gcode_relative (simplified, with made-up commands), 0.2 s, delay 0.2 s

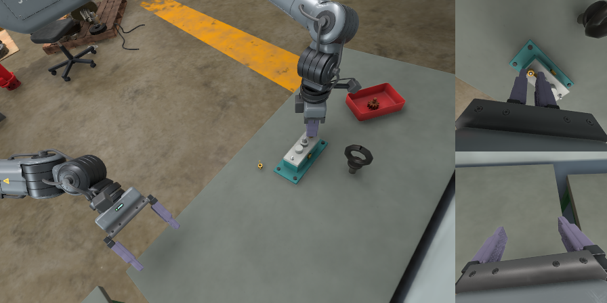R 524 -244 954, 79 0 -62, 10 -99 12, 94. L 602 240 894, 0 0 -100, 54 -84 0, 19. Base. Camera 818 -193 1456, -51 34 -79, 73 65 -20

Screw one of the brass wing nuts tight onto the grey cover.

T2 G91 G1 X0.2 Y0.2 Z-0.7 A0.0 B0.0 C23.5 S18.5
